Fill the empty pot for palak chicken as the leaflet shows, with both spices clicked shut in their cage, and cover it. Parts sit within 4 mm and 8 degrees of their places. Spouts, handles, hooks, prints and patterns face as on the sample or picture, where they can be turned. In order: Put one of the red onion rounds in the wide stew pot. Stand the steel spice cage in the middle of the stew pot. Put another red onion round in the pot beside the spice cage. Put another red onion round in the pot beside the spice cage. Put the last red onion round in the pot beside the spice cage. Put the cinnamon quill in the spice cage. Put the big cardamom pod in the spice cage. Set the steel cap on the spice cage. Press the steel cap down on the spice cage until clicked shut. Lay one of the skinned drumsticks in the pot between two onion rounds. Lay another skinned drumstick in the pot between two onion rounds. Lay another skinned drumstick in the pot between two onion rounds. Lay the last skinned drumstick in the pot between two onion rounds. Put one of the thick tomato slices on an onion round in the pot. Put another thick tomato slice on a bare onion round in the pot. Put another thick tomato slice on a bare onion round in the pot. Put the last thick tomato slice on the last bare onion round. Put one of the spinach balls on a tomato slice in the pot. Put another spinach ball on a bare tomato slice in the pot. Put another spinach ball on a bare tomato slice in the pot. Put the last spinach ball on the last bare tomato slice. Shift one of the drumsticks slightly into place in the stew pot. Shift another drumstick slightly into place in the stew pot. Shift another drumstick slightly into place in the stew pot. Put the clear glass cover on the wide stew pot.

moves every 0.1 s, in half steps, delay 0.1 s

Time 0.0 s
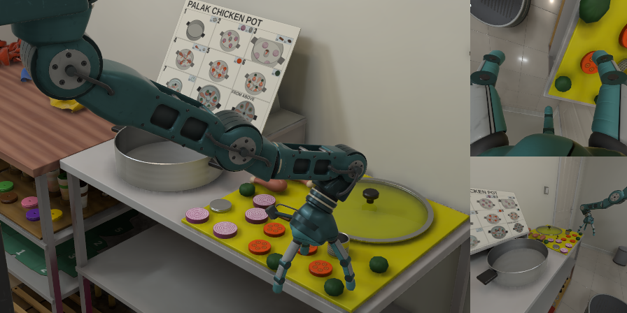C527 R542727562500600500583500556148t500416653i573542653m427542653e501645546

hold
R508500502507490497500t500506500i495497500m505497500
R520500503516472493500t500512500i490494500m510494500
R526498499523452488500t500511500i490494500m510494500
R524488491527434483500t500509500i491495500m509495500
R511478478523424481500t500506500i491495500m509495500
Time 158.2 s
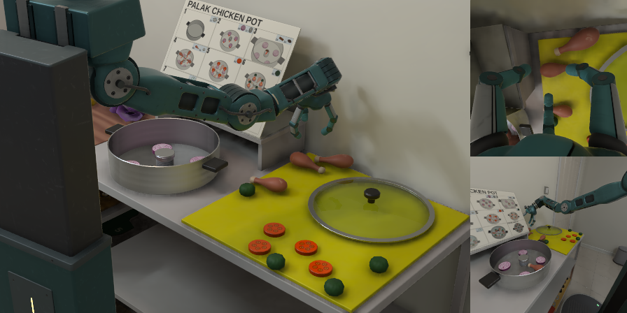C527 R554713706500596528521527406066t500458653i536521653m464521652e503667636

R500540500e500542500
R500536500e500542500
R500528500e500540500
R500516500e500526500
hold
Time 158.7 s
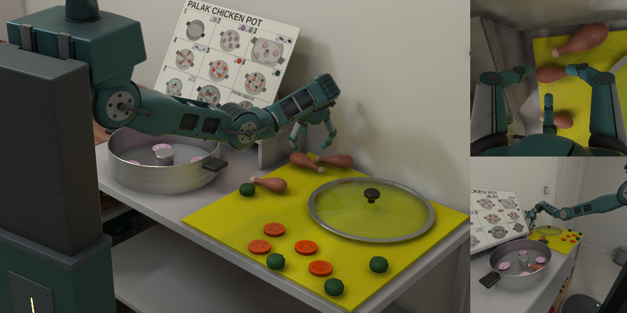C527 R554722706500596528521527406066t500458653i536521653m464521652e504679636

hold
hold
hold
hold
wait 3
R500524500
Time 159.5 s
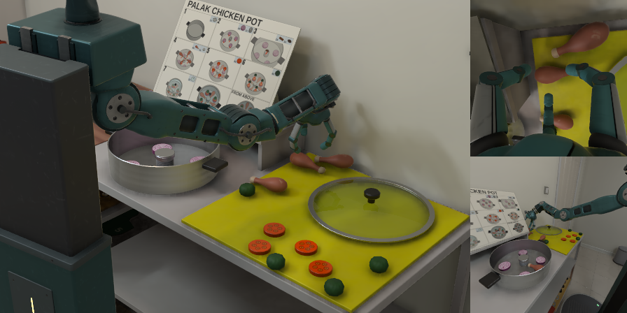C527 R554723706500596528521527406066t500458653i536521653m464521652e504680636

R500546500
R501554498500502500500
R501550498
R501540498
R500524500
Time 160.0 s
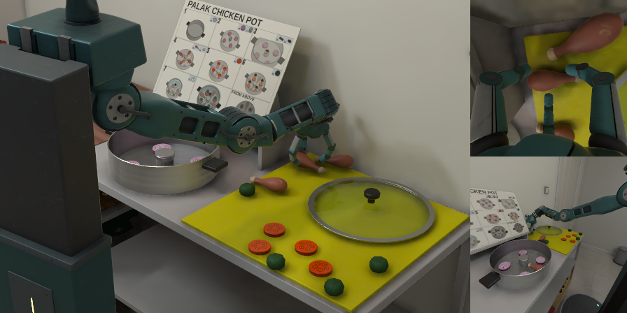C527 R554733706500596528520527406066t500458653i536521653m464521652e503681635

R500510500
hold
hold
Rt500506500i495497500m504497500
Rt500512500i490494500m509495500
Rt500512500i489494500m510494500
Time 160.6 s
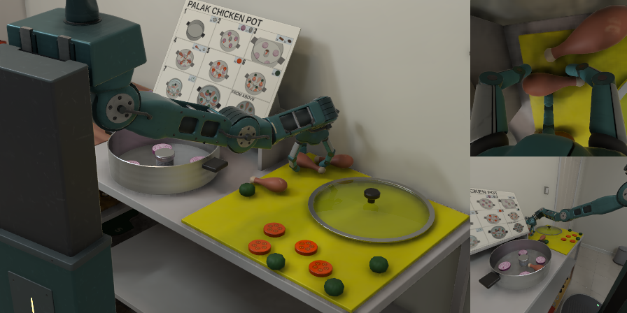C527 R554737706500596528520527406065t500460653i535520653m465520652e503681635

Ri491495500m510494500
Rt500503498i498499498m504498498
Rt500506497i495497497m509495496
Rt500510495i492495495m513492494
Rt500510497i493496497
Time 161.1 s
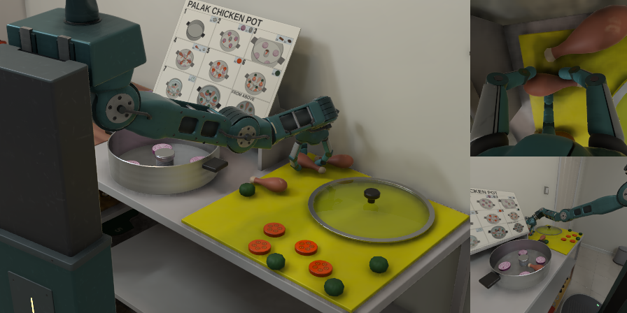C527 R554736706500596528520527406048t500467653i525514652m469518653e503681635

Rt500511497i493496498m515491495
Ri495497499
R500500500
hold
hold
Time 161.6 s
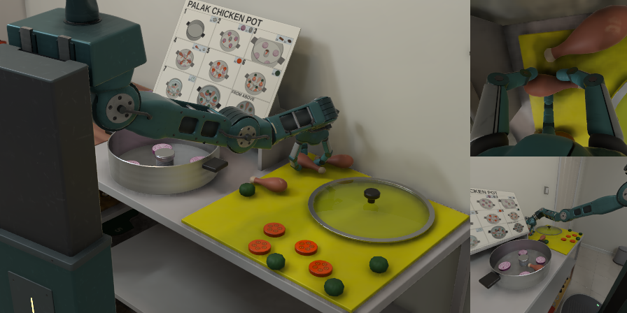C527 R554737706500596528520527406043t500470652i521512650m470517652e503681635

R500484500
R498466496i496499499m514491495
R486454484502502501500i496499499m514491495
R475448471501506503500i496499499m514490495
R460452457498508503500i496500499m514490495
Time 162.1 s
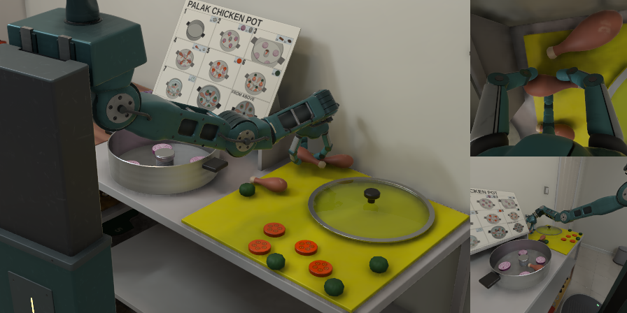C527 R553730705500596529520528406043t500470652i521512650m470517652e502685634

R446462442498510503500i496500499m514490495
R433472433500510504500i496500499m514490495
R424476433500510504500i496500499m514490495
R417480436499510506500i496500499m514490494
R412482444499510506500i496501499m514490494
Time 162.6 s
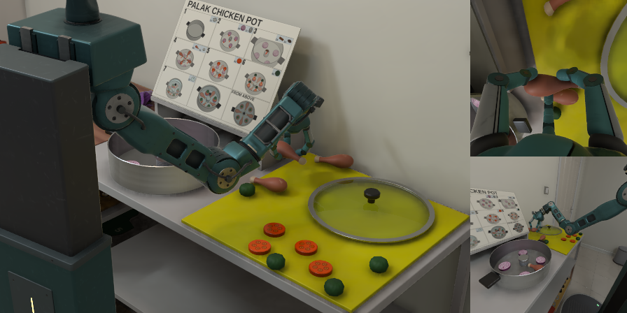C527 R537720689500596528510528405043t500470652i521512650m470517652e491704625

R404482458499508506500i496501499m514490494
R399482474500506504500i496501499m514490494
R397486489i496501499m514490494
R394488506498498503500i496502499m514490494
R395490523498494503500t499509497i496502499m514489494
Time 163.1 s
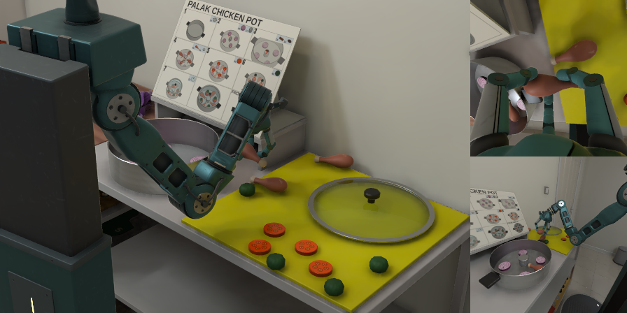C527 R514716679500596529503529404043t500470652i521512651m470517652e477716619

R398494536500492500500t499509497i496502499m514489494
R404496547500490500500t499509497i497502499m514489494
R408498554500488500500t499509497i497502500m514489494
R413498562499486497500t499509497i497502500m514489494
R417498564500480496500t499509497i497502500m514489494
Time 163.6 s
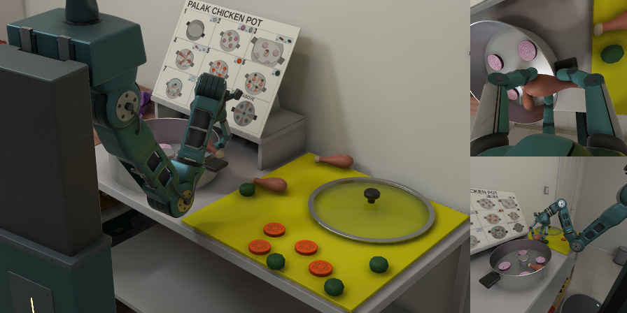C527 R483714689497596528510528404043t500470652i521512650m470517652e465718626

R417498564500478496500t499509497i496502499m514489494
R414500565502480497500t499509497i496502499m514489494
R414498565502484497500t499509497i496502499m514489494
R415498563501490498500t499509497i497502499m514489494
R415498563503494499500t499509497i497502500m514489494
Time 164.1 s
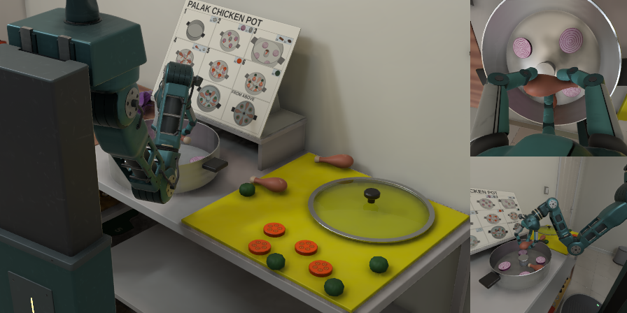C527 R460714707497596527528527408043t500470652i521512651m470517652e454715636

R418500562502496501500t499509497i497502500m514489494
R427500554t499509497i497502500m514489494
R446500539t499509497i496502499m514489494
R467498524502502501500t499509497i496502499m514489494
Rt499509497i496502499m514489494
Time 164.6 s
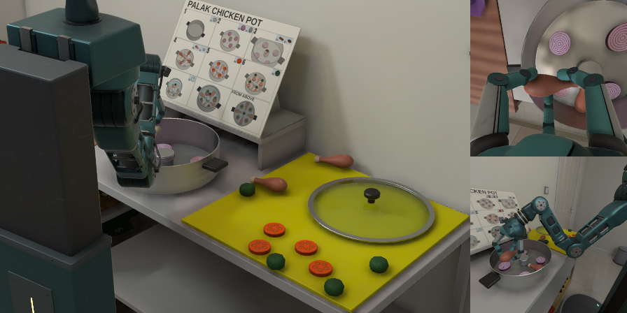C527 R439714722496596527531527409043t500470652i522512651m470517652e444711645

Rt499509497i497503499m514489494
Rt499509497i497503499m514489494
Rt499509497i497503499m514489494
Rt499509497i496502500m514489494
Rt499509497i496502500m514489494
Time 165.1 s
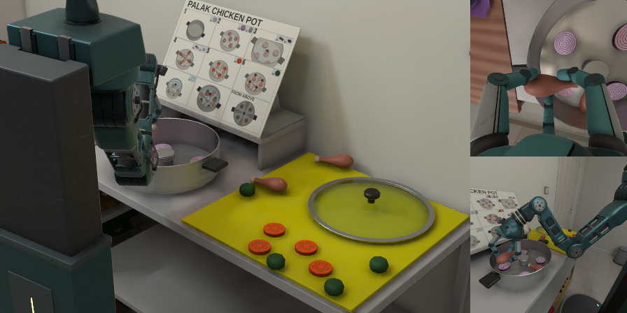C527 R438714723496596528530528409043t500470652i522512650m470517652e443710645

Rt499509497i496502500m514489494
Rt499509497i496502499m514489494
R500510500t499509497i496503499m514489494
R500530500t499509497i496503499m514489494
R500554500499504502500t499509497i497503499m514489494
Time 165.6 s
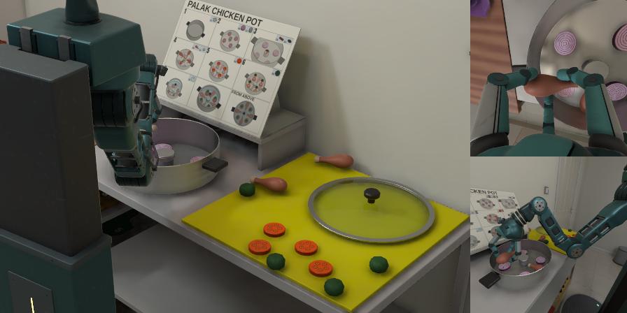C527 R438715723496596528530528409043t500470652i521512651m470517652e443711645

R500574500498506503500t499509497i496503500m514489494
R500578500499504502500t499509497i496503500m514489494
R500566500t499509497i496502500m514489494
R500548500t499509497i496503499m514489494
R500532500t499509497i496503499m514489494
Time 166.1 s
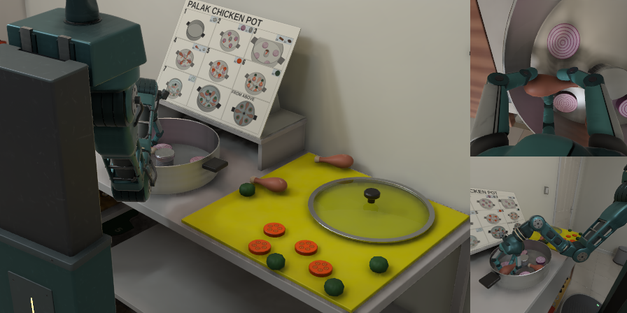C527 R438733724495596527527527407043t500470652i522512651m470517652e442717636

R500520500t500505499i498501500m508494498
R500508500t500501500i500500501m501499500
Rt500499500i501500500m499500500
Rt500499500i502501500m499501500
Rt500498500i502501500
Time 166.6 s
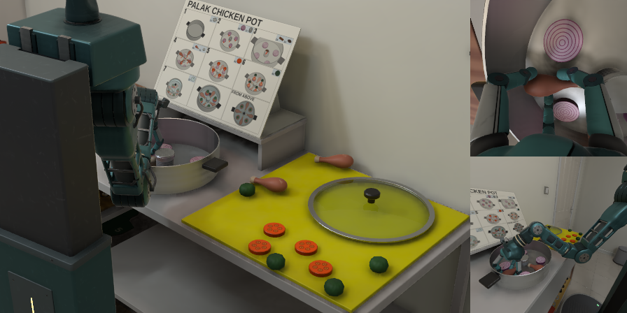C527 R438738724495596527527527408046t500469652i522513651m468518653e442718634

Rt500498499i503502500m499501499
Rt500494500i509505501m496502500
Rt500494500i509505501m495503500
Rt500496501m497502500
Ri504502500m501500500
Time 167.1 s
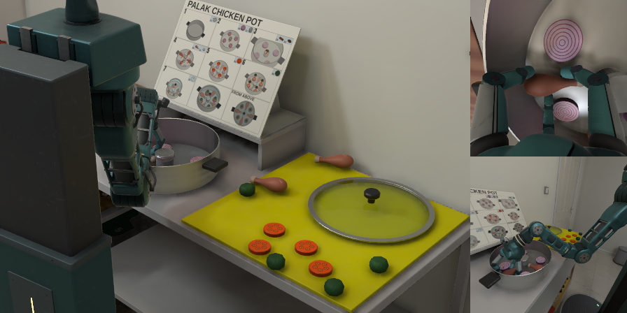C527 R438738724495596527527527408058t500463652i529517652m465520652e442718634

Rm503498500
hold
hold
R500484500
R501462498
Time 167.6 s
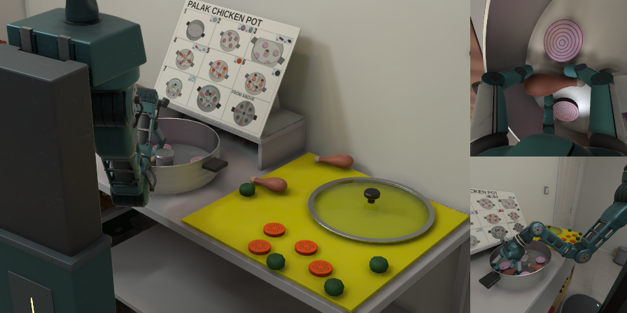C527 R438738724495596527527527408061t500461653i533519652m466520652e442718634

R505434496499496497500
R513416489498492492500t500497500i503502500m498501500
R534416474497490489500
R555430459495492490500
R573458446495498490500
